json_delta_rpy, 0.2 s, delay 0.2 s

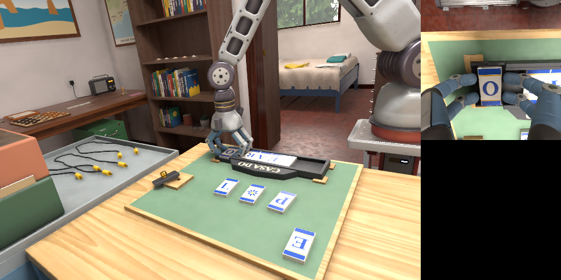R 569 -429 17, 0 0 -100, 0 100 0, 41, tips 18 -29 130, 18 28 130, -18 27 130, -18 -29 130. Base. Camera 1200 -4 369, -73 -58 -36, -58 81 -12

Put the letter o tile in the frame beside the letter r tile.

{"arm": {"position": {"x": 0.7, "y": 7.6, "z": 2.5}, "rotation": {"roll": 3.8, "pitch": 0.2, "yaw": 0.5}, "grip": 0.33, "index": {"index_x": 0.0, "index_y": 1.2, "index_z": 0.0}, "middle": {"middle_x": 0.0, "middle_y": 1.1, "middle_z": 0.0}}}
